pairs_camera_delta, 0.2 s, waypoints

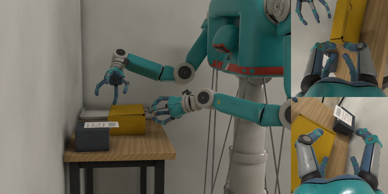R -137 -19 1373, -10 70 -70, -98 6 20, 99, tips 0 -56 123, 56 0 123, 0 56 123, -57 0 123. L 34 56 1271, -82 23 53, 57 20 80, 28, tips 0 21 122, 20 0 122, 0 -20 122, -21 0 122. Base. Camera 368, 1 -99 -17

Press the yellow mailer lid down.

R: position x=+12 y=-3 z=+3 rotation rx=-0.1 ry=+7.5 rz=-5.3 grip=+1 thumb thumb_x=+0 thumb_y=+0 thumb_z=+0 index index_x=+0 index_y=+0 index_z=+0 middle middle_x=+0 middle_y=+0 middle_z=+0 ring ring_x=+0 ring_y=+0 ring_z=+0 | L: position x=-32 y=+16 z=-38 rotation rx=-5.0 ry=-2.3 rz=+4.7 grip=+6 thumb thumb_x=+0 thumb_y=+2 thumb_z=+1 index index_x=+3 index_y=+0 index_z=+1 middle middle_x=+0 middle_y=-4 middle_z=+1 ring ring_x=-3 ring_y=+0 ring_z=+1 | base forward=+0 left=+0 turn_left=+0.0
